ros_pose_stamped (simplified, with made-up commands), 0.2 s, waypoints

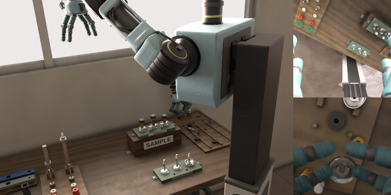R 400 -418 73, -33 9 -94, 26 97 0, 9, tips 19 -14 107, 19 11 105, -19 20 109, -19 -20 109. L 560 115 606, 0 0 -100, 0 -100 0, 112, tips 19 66 131, 19 -66 131, -19 -66 131, -19 66 131. Base. Camera -323 847 777, 57 -73 -37, -80 -59 -5
right_pose: {position: {x: 0.3997, y: -0.4180, z: 0.0726}, orientation: {x: -0.129, y: -0.977, z: -0.023, w: 0.170}}
right_gripper: {position: 0.0086}
right_thumb: {thumb_x: 0.0186, thumb_y: -0.0139, thumb_z: 0.1066}
right_index: {index_x: 0.0186, index_y: 0.0109, index_z: 0.1052}
right_middle: {middle_x: -0.0186, middle_y: 0.0202, middle_z: 0.1092}
right_ring: {ring_x: -0.0186, ring_y: -0.0198, ring_z: 0.1095}
left_pose: {position: {x: 0.5599, y: 0.1147, z: 0.6061}, orientation: {x: -1.000, y: 0.000, z: 0.002, w: 0.001}}
left_gripper: {position: 0.1117}
left_thumb: {thumb_x: 0.0186, thumb_y: 0.0661, thumb_z: 0.1310}
left_index: {index_x: 0.0186, index_y: -0.0661, index_z: 0.1310}
left_middle: {middle_x: -0.0186, middle_y: -0.0661, middle_z: 0.1310}
left_ring: {ring_x: -0.0186, ring_y: 0.0661, ring_z: 0.1310}
base: {forward: 0.0000, left: 0.0000, turn_left: 0.000}

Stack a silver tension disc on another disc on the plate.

right_pose: {position: {x: 0.3612, y: -0.3876, z: 0.1016}, orientation: {x: -0.086, y: -0.981, z: -0.017, w: 0.171}}
right_gripper: {position: 0.0083}
right_thumb: {thumb_x: 0.0186, thumb_y: -0.0138, thumb_z: 0.1065}
right_index: {index_x: 0.0186, index_y: 0.0110, index_z: 0.1049}
right_middle: {middle_x: -0.0186, middle_y: 0.0121, middle_z: 0.1047}
right_ring: {ring_x: -0.0186, ring_y: -0.0113, ring_z: 0.1050}
left_pose: {position: {x: 0.5593, y: 0.1147, z: 0.6063}, orientation: {x: -1.000, y: 0.000, z: 0.001, w: 0.001}}
base: {forward: 0.0001, left: 0.0000, turn_left: 0.000}
